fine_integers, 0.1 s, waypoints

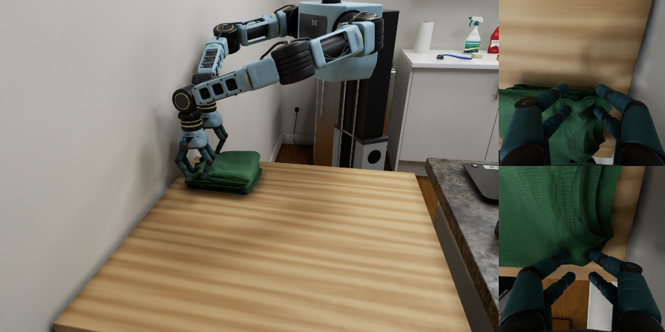R 481 17 923, -4 3 -100, 87 -49 -5, 24, tips 18 -23 131, 19 17 131, -19 18 130, -19 -18 130. L 563 175 925, -3 3 -100, 87 -49 -4, 36, tips 18 26 131, 19 -26 131, -19 -24 131, -19 26 131. Base. Camera 730 1208 1425, -28 -86 -43, -95 31 -2
48051,1670,92343,-26737,-15629,392,2363,1835,-2276,13062,1857,1707,13072,-1857,1769,13043,-1857,-1764,13041,56256,17452,92500,-26775,-15681,242,3598,1849,2630,13108,1857,-2588,13133,-1857,-2384,13140,-1857,2606,13111,0,0,0

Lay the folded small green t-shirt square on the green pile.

47933,1784,94025,-26992,-15629,246,3280,1835,-2528,13162,1857,2557,13172,-1857,2519,13144,-1857,-2513,13142,56155,17508,94066,-26623,-15654,263,3568,1849,2637,13104,1857,-2599,13127,-1857,-2215,13130,-1857,2617,13105,-1,0,0
